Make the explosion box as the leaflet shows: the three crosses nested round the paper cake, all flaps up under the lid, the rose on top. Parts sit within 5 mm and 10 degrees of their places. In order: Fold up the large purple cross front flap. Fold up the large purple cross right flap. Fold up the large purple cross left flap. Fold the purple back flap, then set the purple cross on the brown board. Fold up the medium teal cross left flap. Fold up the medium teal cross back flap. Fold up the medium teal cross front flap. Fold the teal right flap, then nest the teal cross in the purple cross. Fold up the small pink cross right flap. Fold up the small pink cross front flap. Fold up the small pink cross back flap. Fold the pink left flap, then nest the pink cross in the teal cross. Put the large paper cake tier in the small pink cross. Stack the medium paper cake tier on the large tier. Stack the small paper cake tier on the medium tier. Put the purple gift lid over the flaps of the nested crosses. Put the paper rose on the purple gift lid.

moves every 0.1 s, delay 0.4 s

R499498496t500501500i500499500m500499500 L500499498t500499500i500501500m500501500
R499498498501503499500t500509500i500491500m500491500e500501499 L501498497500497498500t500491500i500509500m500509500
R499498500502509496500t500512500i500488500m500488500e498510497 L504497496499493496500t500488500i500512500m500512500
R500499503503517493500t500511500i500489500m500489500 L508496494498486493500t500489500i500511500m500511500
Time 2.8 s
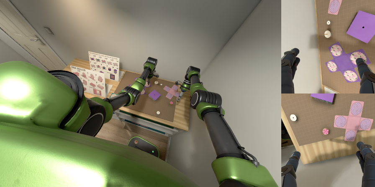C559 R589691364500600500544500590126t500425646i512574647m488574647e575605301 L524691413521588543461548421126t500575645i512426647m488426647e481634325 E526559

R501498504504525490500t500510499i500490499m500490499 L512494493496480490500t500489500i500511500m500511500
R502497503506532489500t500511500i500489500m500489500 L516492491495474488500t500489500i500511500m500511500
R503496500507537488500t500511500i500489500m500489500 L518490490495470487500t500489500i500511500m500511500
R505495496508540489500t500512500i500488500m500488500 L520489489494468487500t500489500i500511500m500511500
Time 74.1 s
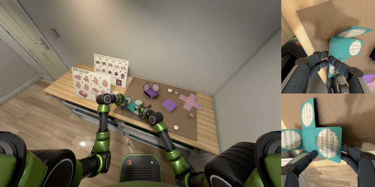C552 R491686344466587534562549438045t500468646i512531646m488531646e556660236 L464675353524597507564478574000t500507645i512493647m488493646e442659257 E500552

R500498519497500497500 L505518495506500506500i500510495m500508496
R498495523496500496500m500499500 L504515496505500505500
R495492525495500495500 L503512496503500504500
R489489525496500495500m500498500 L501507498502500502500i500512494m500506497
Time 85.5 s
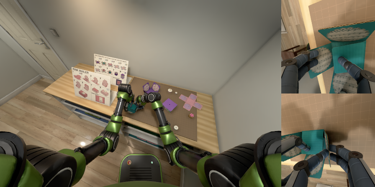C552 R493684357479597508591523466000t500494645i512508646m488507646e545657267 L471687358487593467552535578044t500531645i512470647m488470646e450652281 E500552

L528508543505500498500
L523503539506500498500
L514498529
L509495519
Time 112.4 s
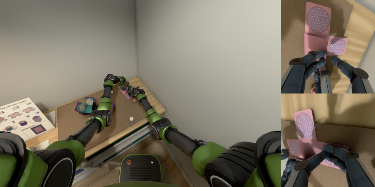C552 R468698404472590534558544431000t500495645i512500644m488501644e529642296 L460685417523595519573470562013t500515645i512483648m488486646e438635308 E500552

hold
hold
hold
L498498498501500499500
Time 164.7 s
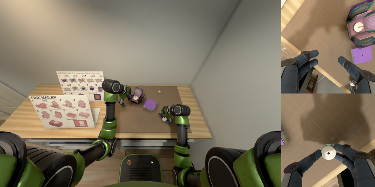C552 R544685332501600500579499439025t500478645i512521647m488521646e552660239 L472651348500600500577500564045t500532646i512470646m488470647e447655276 E500552

R433479562501469501500
R435481561500470501500
R438484558500471501500
R443487554501473501500
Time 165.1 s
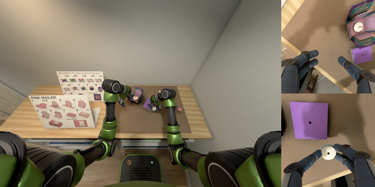C552 R523677353501600500595499469025t500478645i512521647m488520646e550658266 L472651348500600500577500564045t500532646i512470646m488470647e447655275 E500552

R449492548501475501500
R457496541501478501500
R467501532501482500500
R477507523501486500500
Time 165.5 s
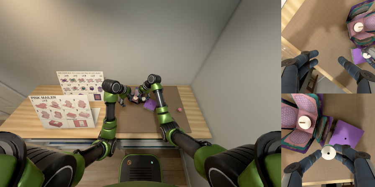C552 R501671373501600499600499503025t500478645i512521647m488520646e540646292 L472651348500600500577500564045t500532646i512470646m488470647e448655275 E500552

R487516513
R494523505
R499526501
R501523499
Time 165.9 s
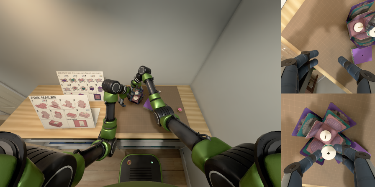C552 R487670387501600499596499528025t500478645i512521647m488520646e531630309 L472651348500600500577500564045t500532646i512470646m488470647e448655275 E500552

R501517499
R501510499
R501505498
hold
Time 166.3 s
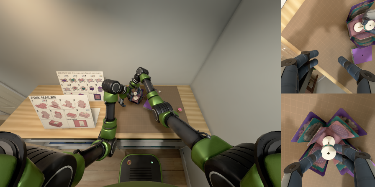C552 R484677389501600500594499533025t500478645i512521647m488520646e529625313 L472650348500600500577500564045t500532646i512470646m488470647e448655275 E500552

hold
hold
hold
R501500499
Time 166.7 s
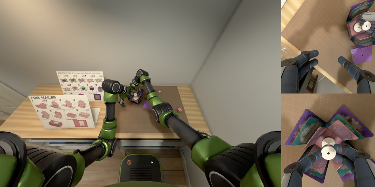C552 R485681389501600500594499533025t500478645i512521647m488520646e529626313 L472651348500600500577500564045t500532646i512470646m488470647e448655275 E500552

R501501499
R501503499
R501505499
R501506499
R501507499
R501507499
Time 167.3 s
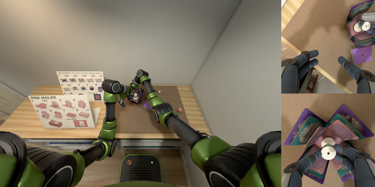C552 R485681389501600500595499533025t500478645i512521647m488520646e529626313 L472650348500600500577500564045t500532646i512470646m488470647e448655275 E500552

R500506499
R500506499
R500506498
R501507498
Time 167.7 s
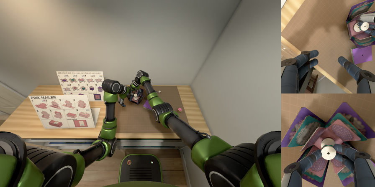C552 R485684389501600500594499533025t500478645i512521647m488520646e529626313 L472650348500600500577500564045t500532646i512470646m488470647e448655275 E500552

R501506498
R501506499
R500506499
R500507499
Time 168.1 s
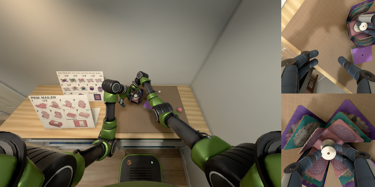C552 R485686389501600500595499533025t500478645i512521647m488520646e529626313 L472650348500600500577500564045t500532646i512470646m488470647e448655275 E500552

R500507499
R500506498
R501506498
R501504499
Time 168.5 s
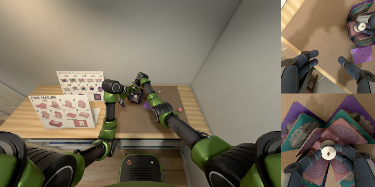C552 R485689389501600500594499533025t500478645i512521647m488520646e529626313 L472650348500600500577500564045t500532646i512470646m488470647e448655275 E500552

R501503499
hold
hold
Rt500506498i500496499
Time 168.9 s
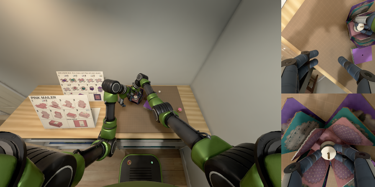C552 R485691389501600500594499533025t500478645i512521647m488520646e529625313 L472650348500600500577500564045t500532646i512470646m488470647e448655275 E500552

hold
hold
hold
hold
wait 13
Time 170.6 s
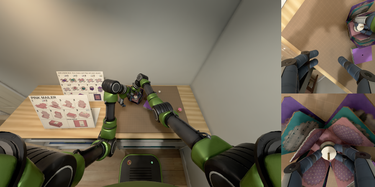C552 R485692389501600500594499533025t500479645i512521647m488521646e529625313 L472650348500600500577500564045t500532646i512470646m488470647e448655275 E500552

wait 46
Rt500502500i500497500m500498500
Rt500499500i500499500m500499500
Rt500498500i500501500m500502500
Rt500497500i500503500m500503500
R500499499t500497500i500504500m500504500
Ri500504500
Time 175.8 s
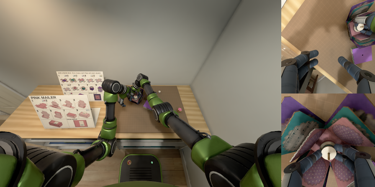C552 R485692389501600500594499533026t500478645i512522647m488521646e529625313 L472650348500600500577500564045t500532646i512470646m488470647e448655275 E500552

Ri500504500
Rt500499500m500501500
Rt500499500i500501500m500501500
Rt500499500m500501500
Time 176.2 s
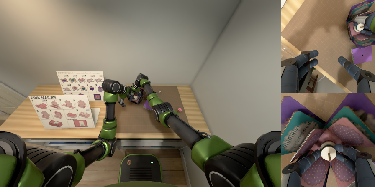C552 R485692389501600500594499533032t500475645i512524647m488524646e529625313 L472650348500600500577500564045t500532646i512470646m488470647e448655275 E500552

R501497498t500499500
R501493498m500501500
R501485498
R500475499
R500464499
R500455499
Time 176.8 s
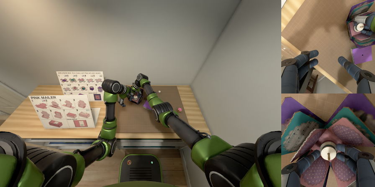C552 R485691389501600500594499533036t500473645i512527647m488526646e529625313 L472650348500600500577500564045t500532646i512470646m488470647e448655275 E500552

R510455503500504500500t500501500i500499500
R526465511500512500500t500504499i500497499m500497499
R546478520500524500500t500503500i500497500m500497500
R561489526500535501500i500498500m500499500
